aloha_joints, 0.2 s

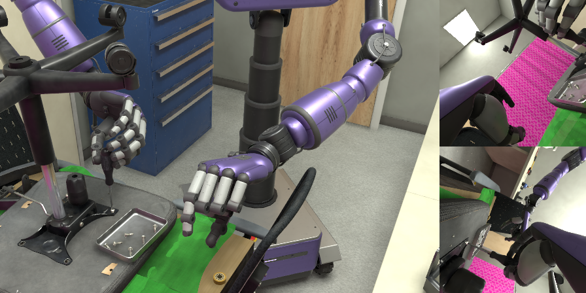R joints -3 99 -64 126 -84 -62 73, 532 -655 908, 89 -42 -20, 44 90 7, 26, tips 25 55 218, 37 106 219, 7 109 219, -21 102 213, -48 106 191. L joints 59 -15 -92 49 119 19 -68, 811 -475 846, 55 -51 -66, -27 64 -72, 45, tips 27 -33 218, 27 -132 220, 11 -76 130, -17 -70 116, -37 -68 104. Torso joints 507. Camera 1647 -705 1605, -81 26 -52, 29 96 2
[1.027, -0.267, -1.612, 0.851, 2.081, 0.330, -1.194, 0.27, 0.027, -0.033, 0.218, 0.027, -0.132, 0.220, 0.011, -0.076, 0.130, -0.017, -0.070, 0.116, -0.037, -0.068, 0.104, -0.044, 1.722, -1.115, 2.197, -1.474, -1.081, 1.280, 0.15, 0.025, 0.055, 0.218, 0.037, 0.106, 0.219, 0.007, 0.109, 0.219, -0.021, 0.102, 0.213, -0.048, 0.106, 0.191, 0.507]

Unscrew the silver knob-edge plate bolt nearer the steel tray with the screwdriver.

[1.027, -0.268, -1.611, 0.849, 2.080, 0.329, -1.193, 0.27, 0.027, -0.033, 0.218, 0.026, -0.131, 0.220, 0.011, -0.076, 0.129, -0.018, -0.071, 0.115, -0.037, -0.068, 0.104, -0.058, 1.771, -1.104, 2.079, -1.754, -1.028, 1.546, 0.06, 0.027, 0.083, 0.209, 0.036, 0.089, 0.213, 0.008, 0.099, 0.215, -0.021, 0.102, 0.213, -0.048, 0.106, 0.191, 0.507]
